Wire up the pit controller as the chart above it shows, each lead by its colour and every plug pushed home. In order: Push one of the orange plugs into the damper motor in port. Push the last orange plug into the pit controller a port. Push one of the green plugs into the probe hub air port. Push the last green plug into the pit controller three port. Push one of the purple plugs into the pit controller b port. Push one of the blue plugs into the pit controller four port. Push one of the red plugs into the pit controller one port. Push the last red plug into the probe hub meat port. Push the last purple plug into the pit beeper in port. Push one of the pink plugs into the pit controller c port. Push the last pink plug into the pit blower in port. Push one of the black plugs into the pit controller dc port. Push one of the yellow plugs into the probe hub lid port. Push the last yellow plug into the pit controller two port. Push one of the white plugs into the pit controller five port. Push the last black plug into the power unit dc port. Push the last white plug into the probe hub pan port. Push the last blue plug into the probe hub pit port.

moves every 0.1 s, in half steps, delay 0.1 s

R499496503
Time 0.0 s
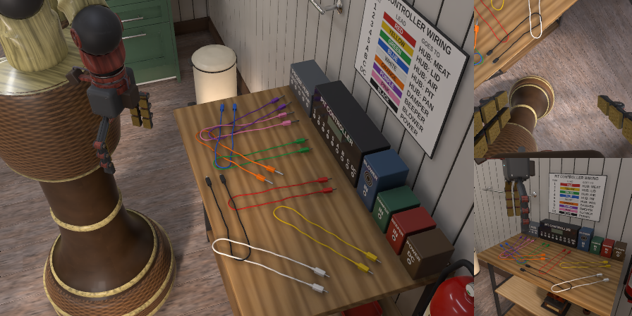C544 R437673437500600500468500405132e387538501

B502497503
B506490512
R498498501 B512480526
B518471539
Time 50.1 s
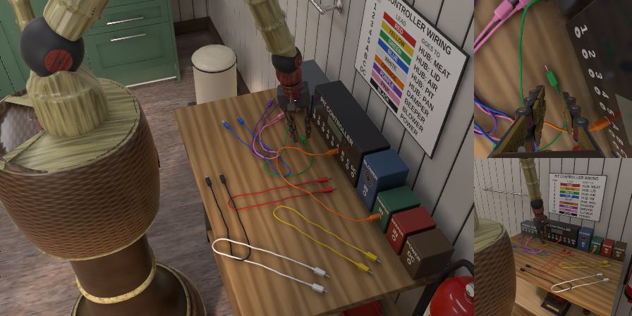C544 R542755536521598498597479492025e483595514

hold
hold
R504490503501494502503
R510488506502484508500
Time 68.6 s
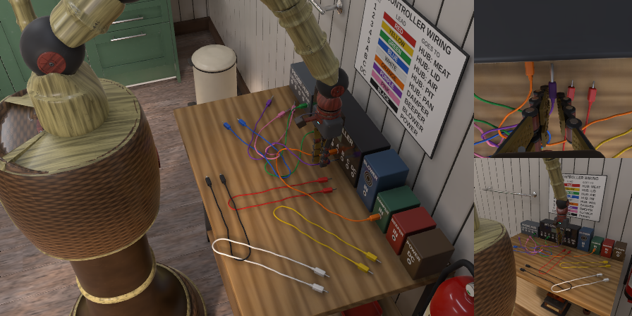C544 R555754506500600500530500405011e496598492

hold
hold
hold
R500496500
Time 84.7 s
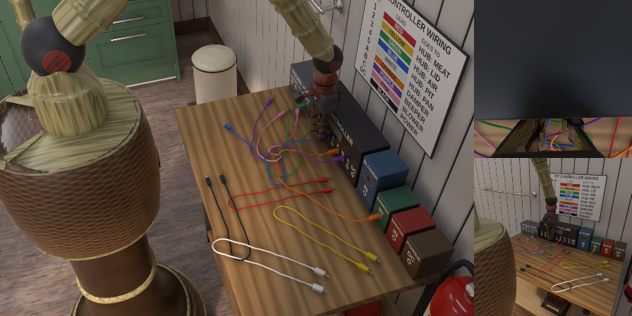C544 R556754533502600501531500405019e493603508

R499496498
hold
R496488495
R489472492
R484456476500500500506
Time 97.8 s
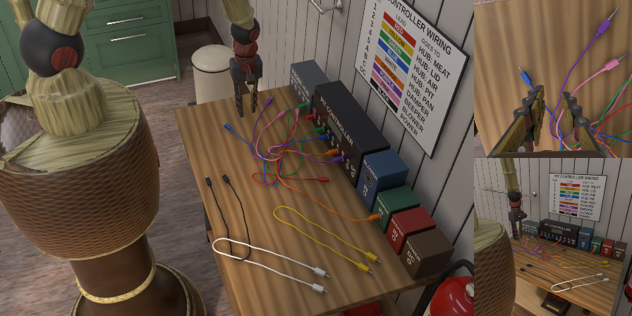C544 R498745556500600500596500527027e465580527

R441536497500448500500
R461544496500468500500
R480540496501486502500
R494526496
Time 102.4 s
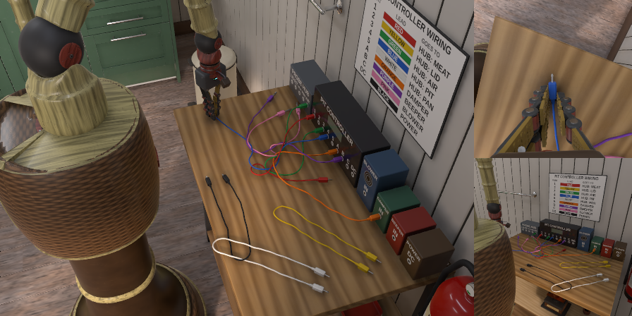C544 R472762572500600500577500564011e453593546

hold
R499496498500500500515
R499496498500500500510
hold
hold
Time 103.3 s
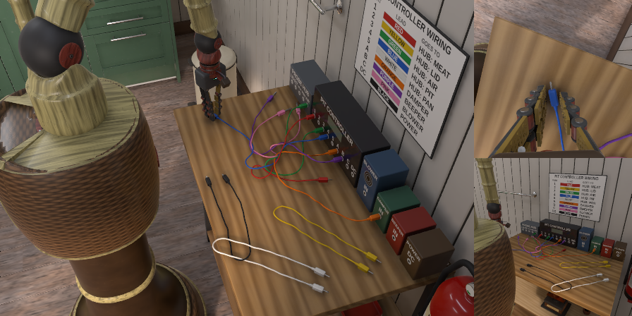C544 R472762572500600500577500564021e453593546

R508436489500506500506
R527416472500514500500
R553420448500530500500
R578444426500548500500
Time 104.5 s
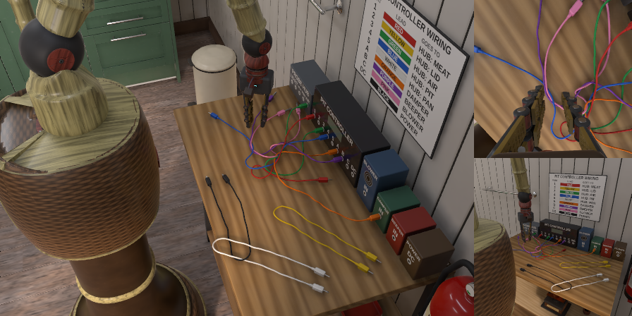C544 R510744538500600500594500467027e472579515

R585498418499584498500
R587496417497584499500
R591496413497584499500
R595498406499582498500
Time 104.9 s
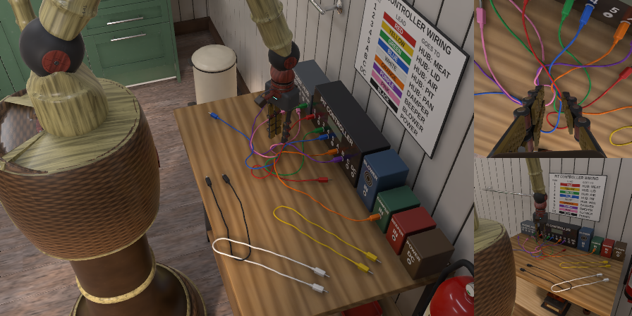C544 R527744522500600500561500420027e481582503

R595502406499574498500
R591510411499562498500
R574524427499546498500
R549542450499528498500
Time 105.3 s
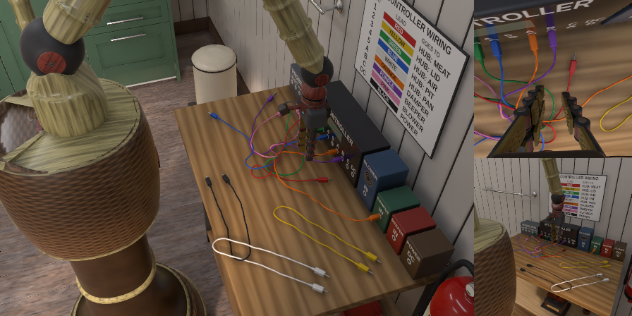C544 R546745504500600500513500401027e489588491

R524546475499514498500
R507540492
R499524498
R496510500499500498500
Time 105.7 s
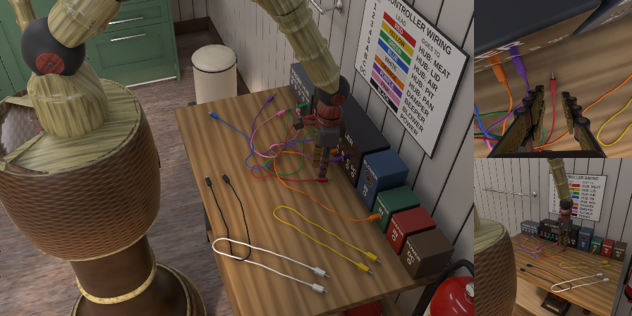C544 R554754497500600500499500400027e495598487

hold
hold
hold
hold
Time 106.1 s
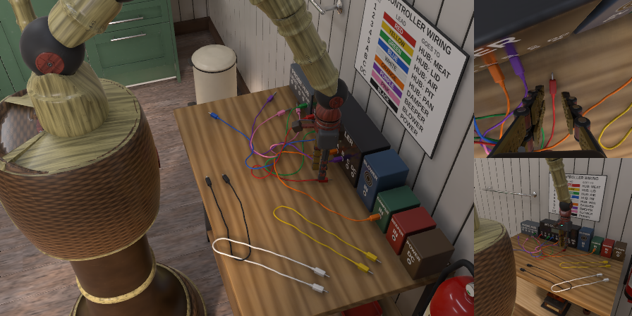C544 R553756497500600500499500400027e495599487

hold
R498496501
R496496502
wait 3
R497510499
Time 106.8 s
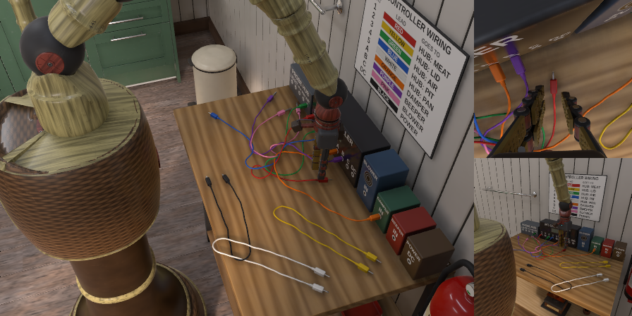C544 R553756497500600500499500400027e495599487

R496522497500502500500
R496526497
R499518498
R497514499
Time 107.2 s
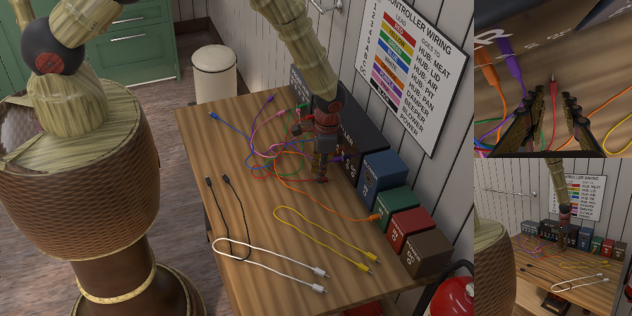C544 R553760497500600500498500400027e496602487

R497510499500500500472
R497506499
hold
hold
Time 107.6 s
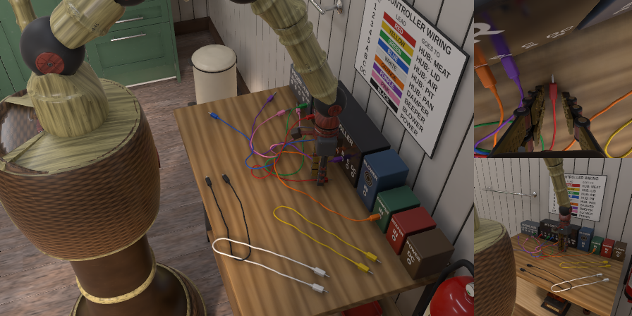C544 R553762497500600500498500400027e497604487

hold
hold
hold
hold
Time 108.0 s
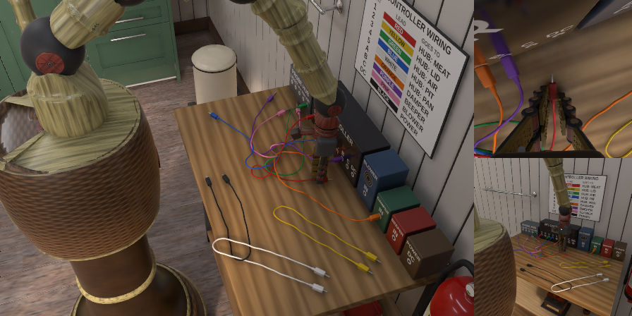C544 R553762497500600500498500400012e497604487

hold
hold
R499492498
R499476498
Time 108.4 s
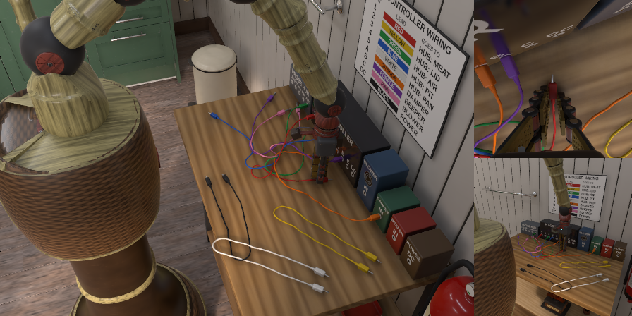C544 R553762497500600500498500400011e497604487

R496454502
R492426517500498500500
R485412538500496500500
R474426572500492500500
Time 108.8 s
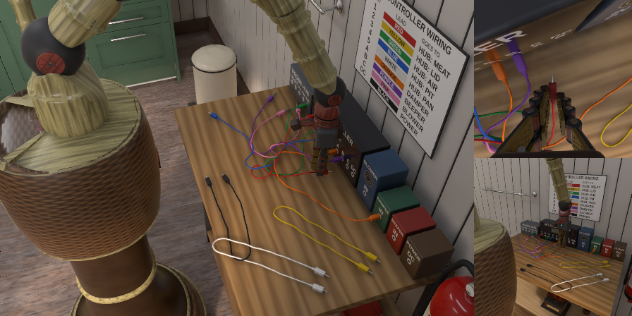C544 R552753499500600500499500400011e495598488

R462454602500490500500
R455480621501488502500
R457492624501486502500
R455498621501486502500
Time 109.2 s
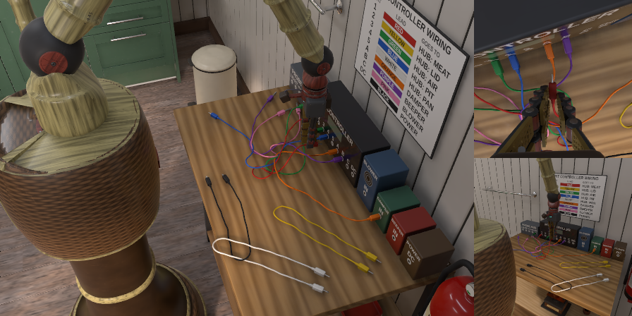C544 R545744519500600500506500400011e488589499

R454496619500484500500
R454496619502484499500
R454496619503484501500
R455496621503486501500
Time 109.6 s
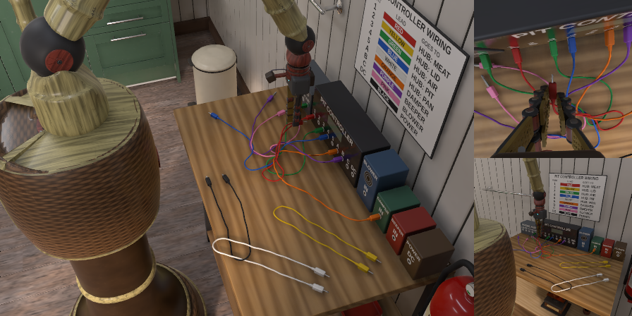C544 R536745544501600499517499401011e482589514

R457496620503486501500
R457498620503488501500
R463502617503488501500
R481514609
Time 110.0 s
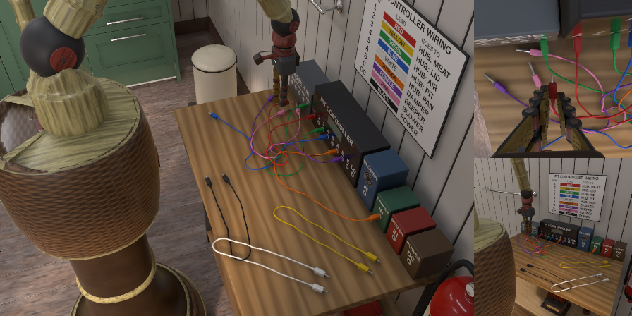C544 R527745568500600499526499403011e476592528

R504524593502494499500
R525534563
R539532537
R535526512
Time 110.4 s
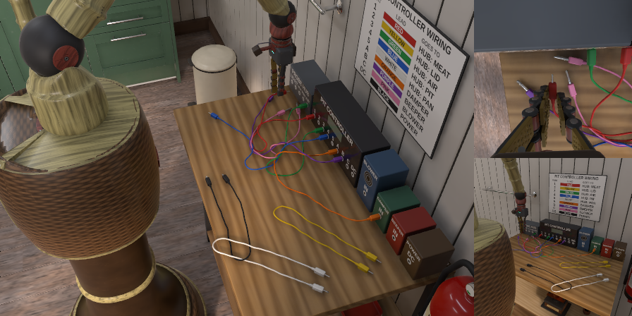C544 R529750586500600499530499404011e475602538

R526514503
R511504499
hold
hold
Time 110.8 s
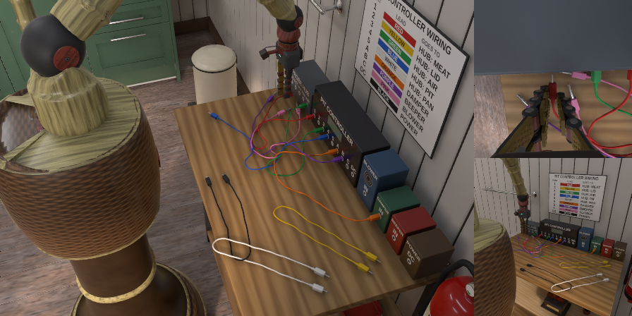C544 R534754587500600500529500404011e477609539

hold
hold
R500496496
R500496496
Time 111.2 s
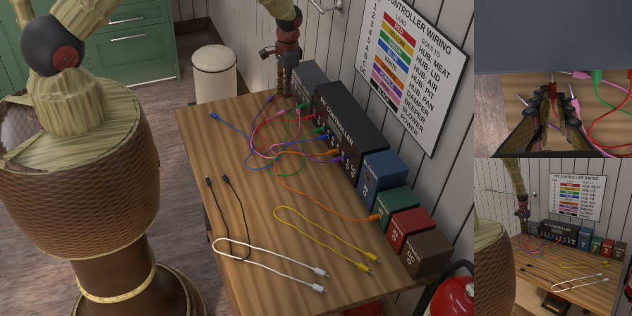C544 R534754587500600500529500404011e477609539

R500496496
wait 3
R499496498
R504496500500498500500
R510494502
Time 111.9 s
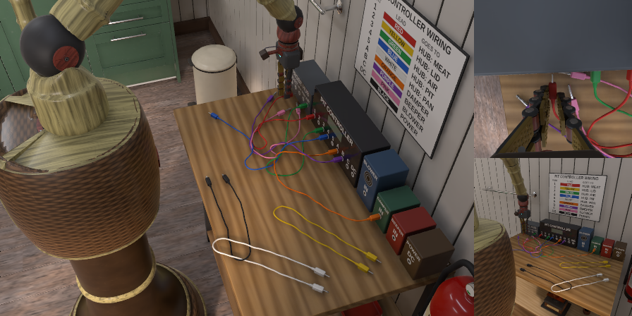C544 R534754587500600500529500404011e477609539

R512494501500498500500
R510496502
R510496502
R510494502
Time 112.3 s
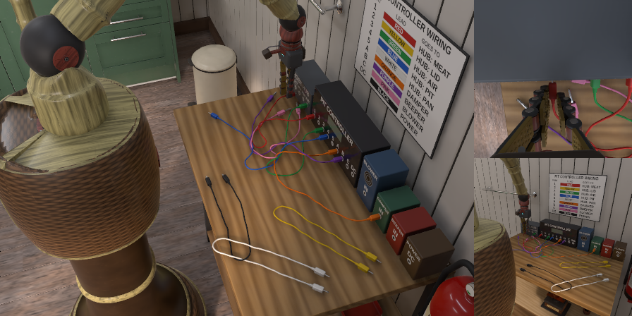C544 R536754588500600500531500405011e478610539

R512494501
R512494501
R514494502
R514494502
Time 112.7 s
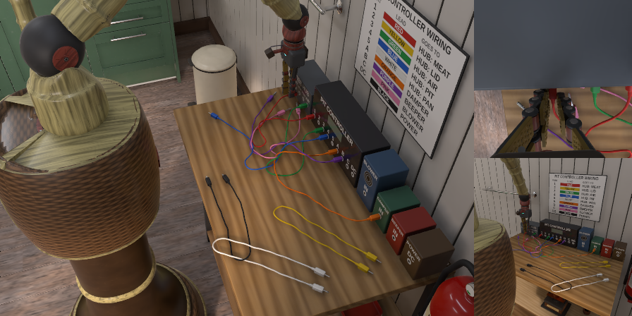C544 R538754588500600499531499405011e479612539

R514494502
R518494505
R520494506
R522494505
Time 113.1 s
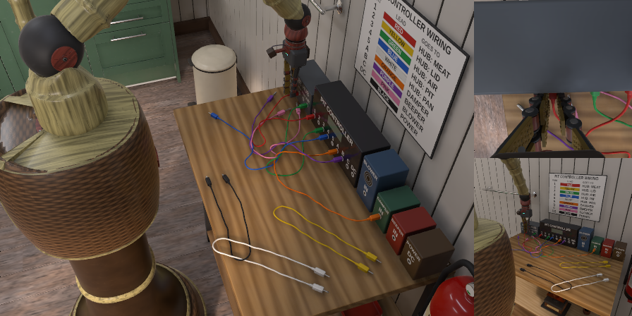C544 R539754589499600499531499405011e480614539

R522494505
R528494507
R499496498501500497500
hold
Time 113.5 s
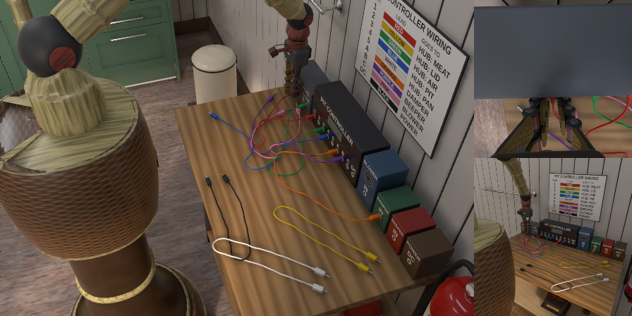C544 R540754589497600498531499405011e481617539

hold
hold
hold
R501494497
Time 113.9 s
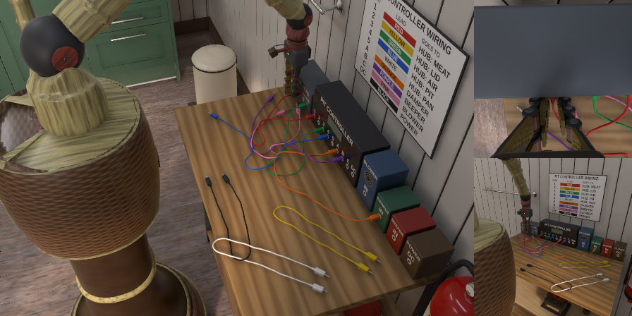C544 R540754589498600499531499405011e480615539

R498492496503500496500
R496492495
hold
R494492496
hold
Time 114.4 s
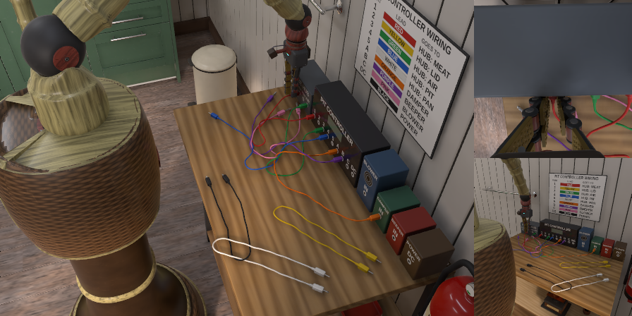C544 R540754589500600500531500405011e480613539

hold
R496494497
hold
hold
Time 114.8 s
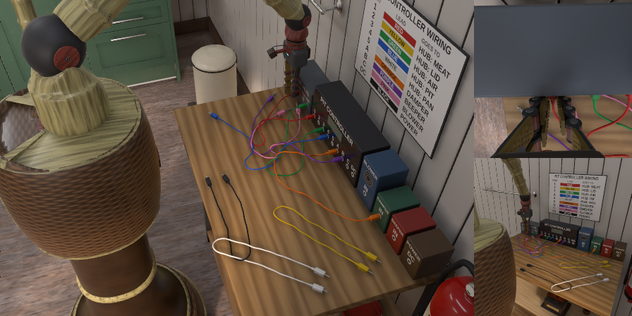C544 R540754589500600500531500405011e480613539

hold
R496494497500500500514
R496494497500500500510
hold
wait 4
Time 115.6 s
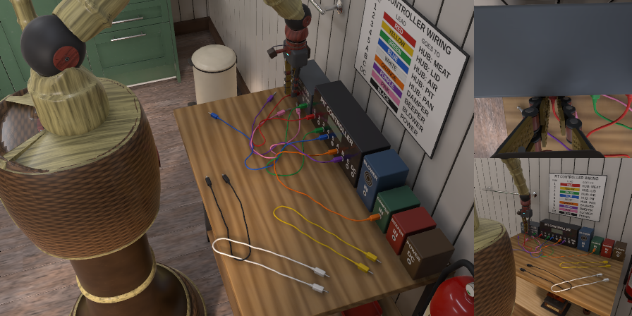C544 R540754589500600500531500405011e480613539

hold
R498498496
hold
R496490495
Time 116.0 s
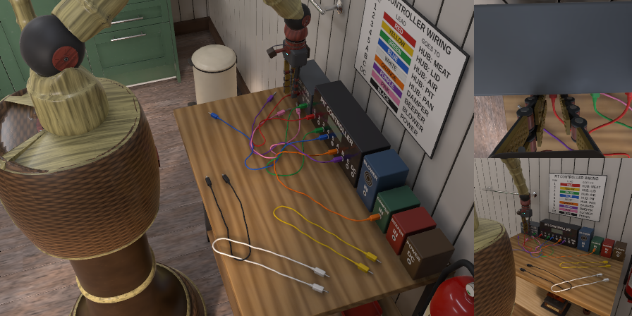C544 R540754589500600500531500405021e480613539

R487472495
R471454496502496499506
R445446501500488500500
R427456506500472500500
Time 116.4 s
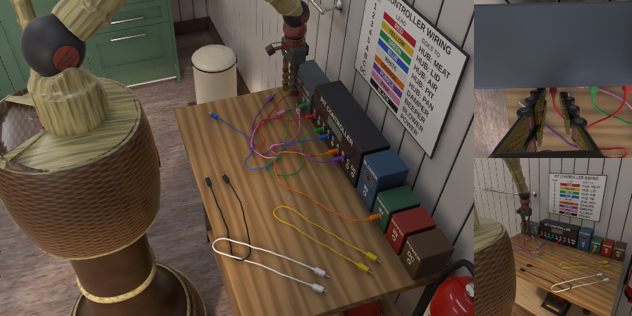C544 R538750589500600500532500405021e478608538

R429476509500450500500
R443498507498432501500
R457514507499428503500
R468524506499434503500
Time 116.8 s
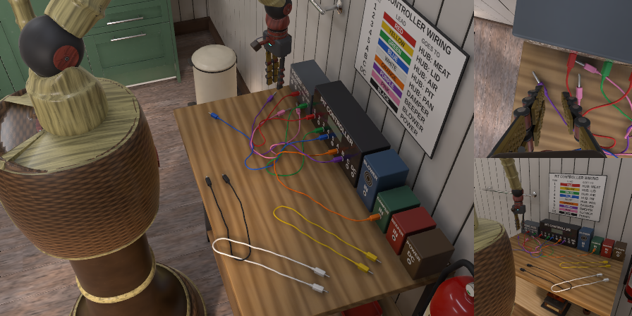C544 R524745590501600500559500419027e471599540

R477534502500452500500
R485538501500468500500
R492534497
R496524497
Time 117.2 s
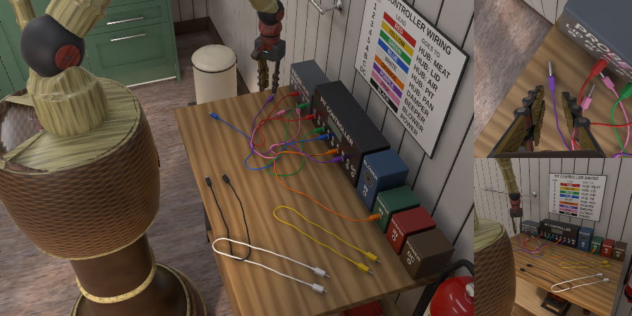C544 R520752591500600499584500445027e470603543

R498510496502500499500
hold
hold
hold
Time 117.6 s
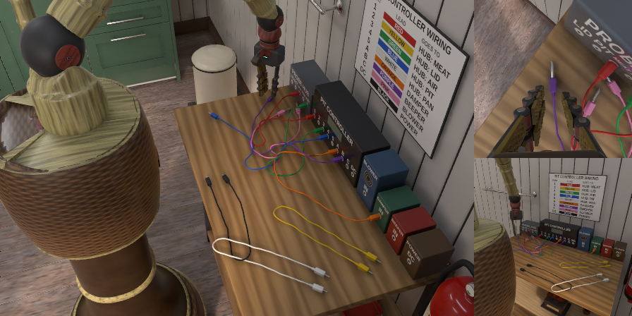C544 R519756591500600500585500447027e471605543

R500510500
R503522501
R500526500
R500518500
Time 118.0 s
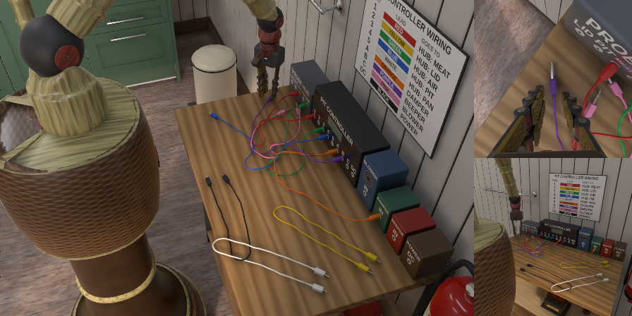C544 R520758592500600500585500447027e471608544

R499512498
R498510496500498500472
R498504496
hold
